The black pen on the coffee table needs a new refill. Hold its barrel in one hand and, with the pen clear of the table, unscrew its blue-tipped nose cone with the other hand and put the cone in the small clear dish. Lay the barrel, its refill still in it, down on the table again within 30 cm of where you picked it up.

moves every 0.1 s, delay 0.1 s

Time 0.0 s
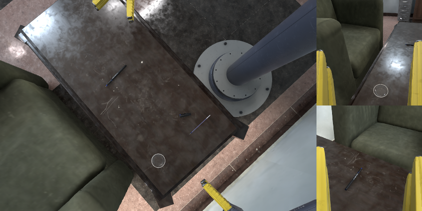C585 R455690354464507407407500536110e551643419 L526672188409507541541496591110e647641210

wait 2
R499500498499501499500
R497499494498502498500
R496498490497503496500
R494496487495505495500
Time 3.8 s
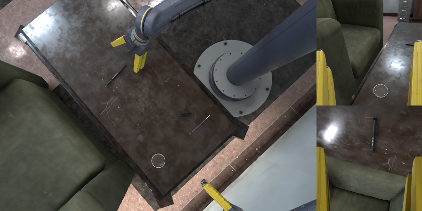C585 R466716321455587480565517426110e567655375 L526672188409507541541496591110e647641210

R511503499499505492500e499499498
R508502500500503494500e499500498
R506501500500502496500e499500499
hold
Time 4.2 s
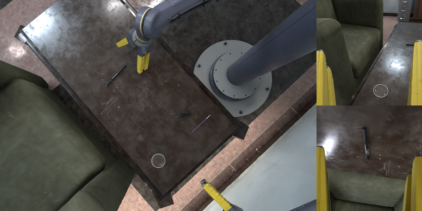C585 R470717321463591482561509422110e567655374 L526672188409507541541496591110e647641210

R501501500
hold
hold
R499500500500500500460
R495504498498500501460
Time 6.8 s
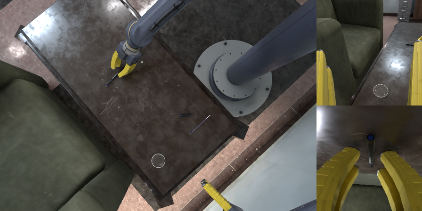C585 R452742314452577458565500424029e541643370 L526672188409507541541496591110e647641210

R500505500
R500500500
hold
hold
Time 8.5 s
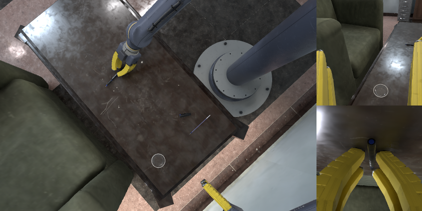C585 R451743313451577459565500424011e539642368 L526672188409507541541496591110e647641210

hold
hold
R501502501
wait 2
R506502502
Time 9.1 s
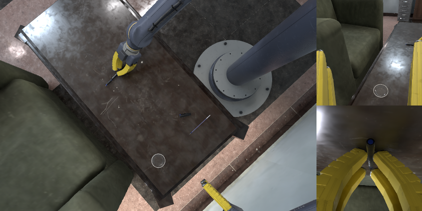C585 R451743314451577459565500424007e539642368 L526672188409507541541496591110e647641210

R512502503
R523503506
R531503508
R536503511500499500500
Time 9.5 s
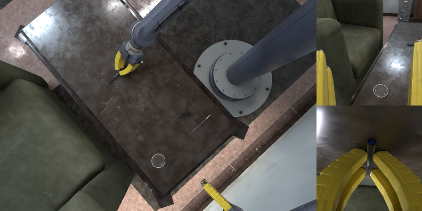C585 R456743314451577458565500424006e546646372 L526672188409507541541496591110e647641210

R536503511
R535503511
R533503509
R526503508
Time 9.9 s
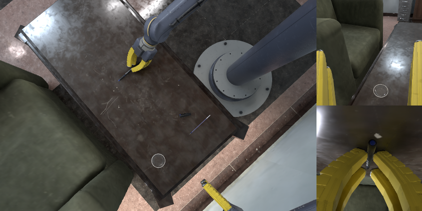C585 R470743318451576458565500424007e563654381 L526672188409507541541496591110e647641210

R518503505
R509503503
R505503502
hold
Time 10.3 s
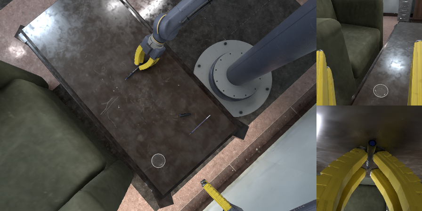C585 R477743320451576458565500424006e571657384 L526672188409507541541496591110e647641210

hold
R500500500500500500500
hold
hold
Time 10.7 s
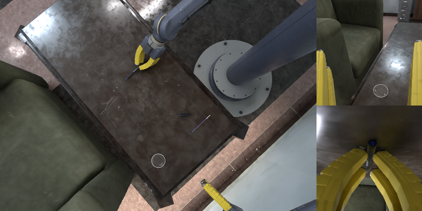C585 R477743320451576458565500424006e571657385 L526672188409507541541496591110e647641210

hold
R500500500500500500520
hold
hold
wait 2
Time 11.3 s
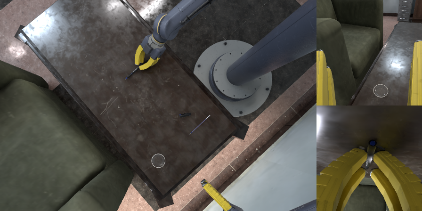C585 R477743320451576458565500424012e571657385 L526672188409507541541496591110e647641210

hold
hold
R501500500501500499500
R502499501502500498500
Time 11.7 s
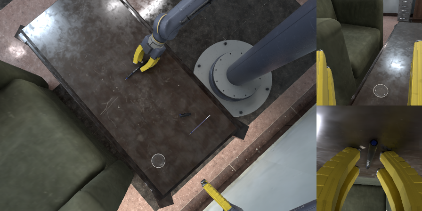C585 R477743320451576458565500424027e571657385 L526672188409507541541496591110e647641210

R501497500505500494500
R499495499509500489500
R497496498513500485500
R498499500515501483500
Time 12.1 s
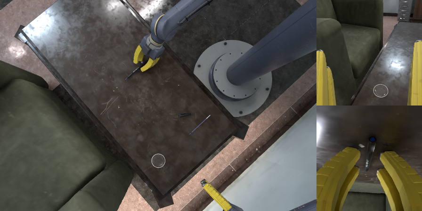C585 R478742320458583463566500425028e570656381 L526672188409507541541496591110e647641210

R498500499515501482500
R498501499515500482500
R498503499515500483500
R499503499514500484500
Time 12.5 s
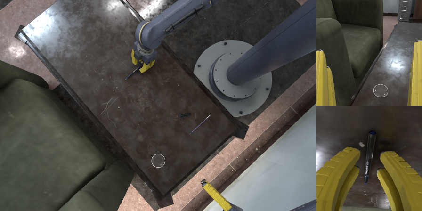C585 R477742320481597483565500424028e558652369 L526672188409507541541496591110e647641210

R500502500511500487500
R500500500507500492500
R500500500504500496500
R500500499
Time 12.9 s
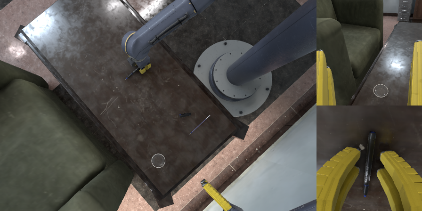C585 R477743320498600498565500424028e544643358 L526672188409507541541496591110e647641210

hold
hold
hold
R500502500
R501504500
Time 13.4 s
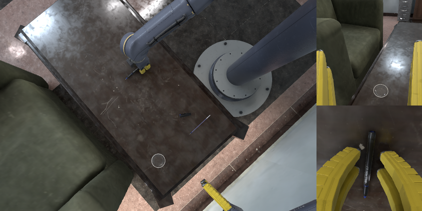C585 R477743320500600500565500424028e543641357 L526672188409507541541496591110e647641210

R501506500
R500506500
R499505500
R499505500
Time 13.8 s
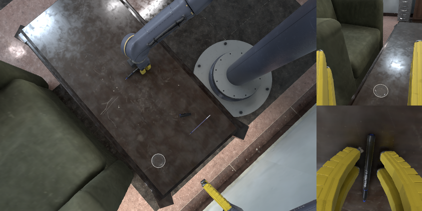C585 R477745320500600500565500424028e541640356 L526672188409507541541496591110e647641210

R500500500
hold
hold
hold
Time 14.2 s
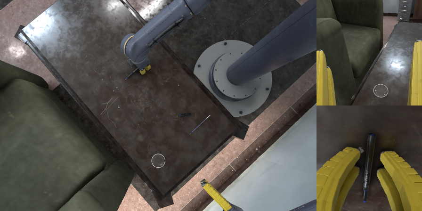C585 R477746320500600500565500424028e541640355 L526672188409507541541496591110e647641210

hold
R500500500
hold
R500502500
R500504500500500500480
hold
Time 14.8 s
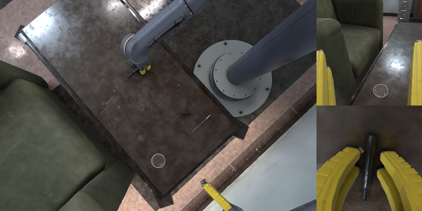C585 R477746320500600500565500424028e540640355 L526672188409507541541497591110e647641210

R500504500
hold
hold
hold
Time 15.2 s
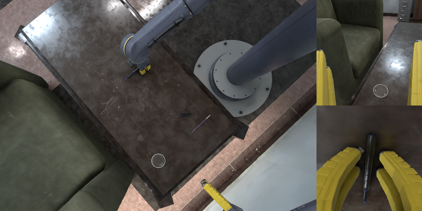C585 R477746320500600500565500424020e540639355 L526672188409507541541497591110e647641210

hold
hold
R501501500500500500497 L498501506501501499460
R501499500 L496502514501503498460
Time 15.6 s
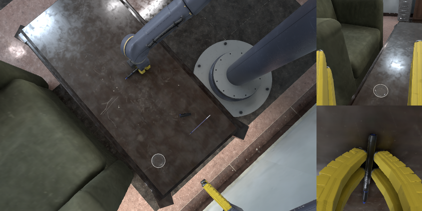C585 R477746320500600500565500424009e540639355 L526672188409507541541496591110e647641210

R501493500 L494503525502506497460
R500486499500499500500 L492505536503508496500
R501479497498494501500 L489506544504509495500
R502472494497487503500 L488507548504510495460
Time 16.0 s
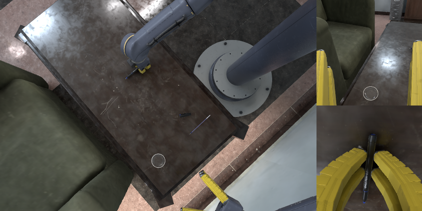C585 R477743320500600500566500425008e543641356 L523674199413509548547492588104e646641211

R506468489495479506500 L489507549504510494460
R509465483493472508500 L489507550504510494460
R512464479493469510500 L489506549504510494460
R513462475494468511500 L489507549504510493472
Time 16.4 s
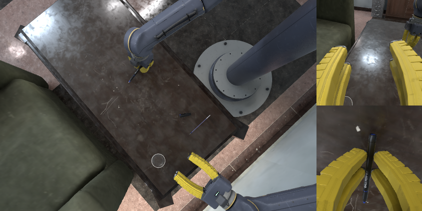C585 R480730315493599492584501446008e555649363 L518677220421513560558482579052e642642212

R515461472495469511500 L489507549504510493500e480504506
R515461470495470512500 L488507549503511493500e477504507
R516461470496470513500 L487507548503512492500
R516461470497470514500 L488507547503512491500
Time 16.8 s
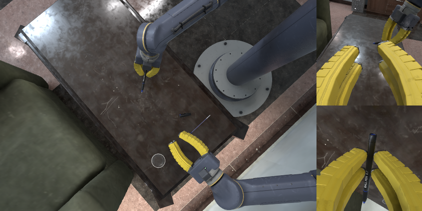C585 R486713304483596479598515488008e564654369 L513680241433516572567472568026e634644215

R515463472498472515500 L489506540503512491500
R513467476498475514500 L490505531503510492500
R509475482498481510500 L493504519502508494500
R505484489499488507500 L497503511501505496500
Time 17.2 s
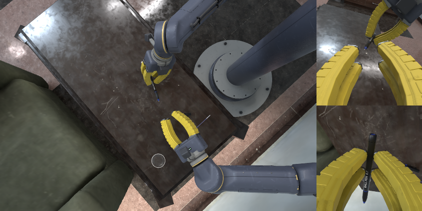C585 R492698292474591467590536526008e565655375 L508682258448520583573460555026e620644216

R502493494 L498501504500502498500
hold
hold
hold
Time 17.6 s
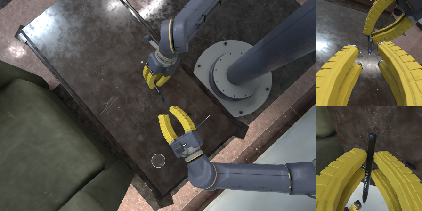C585 R494693289472589464584541535008e564654377 L507683261453521586574457551026e617643216

R500500500500499500500 L500500503497502506500
L499501507493504513500
L497502513487506524500
L496503518481508535500
